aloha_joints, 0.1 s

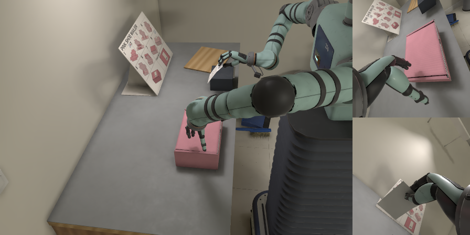R joints 15 72 -60 136 -29 -89 133, 402 -273 188, 82 -6 -57, 57 -5 82, 0, tips 13 37 103, 17 45 104, 4 45 105. L joints 99 56 -118 97 -72 30 155, 488 163 145, -9 15 -99, -50 85 17, 81, tips 13 10 103, 18 -89 104, 3 -89 106. Torso joints 339. Base. Camera 419 962 937, 13 -75 -64, -99 -10 -8
[1.736, 0.974, -2.064, 1.685, -1.258, 0.515, 2.703, 1.00, 0.013, 0.010, 0.103, 0.018, -0.089, 0.104, 0.003, -0.089, 0.106, 0.257, 1.250, -1.044, 2.378, -0.498, -1.556, 2.324, 0.00, 0.013, 0.037, 0.103, 0.017, 0.045, 0.104, 0.004, 0.045, 0.105, 0.339, 0.000, 0.000, 0.000]

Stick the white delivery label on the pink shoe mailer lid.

[1.737, 0.976, -2.064, 1.686, -1.258, 0.516, 2.702, 0.99, 0.013, 0.010, 0.103, 0.017, -0.089, 0.105, 0.003, -0.089, 0.106, 0.344, 1.057, -1.071, 2.356, -0.433, -1.620, 2.171, 0.00, 0.014, 0.048, 0.099, 0.017, 0.036, 0.100, 0.004, 0.041, 0.102, 0.339, 0.000, 0.000, 0.000]
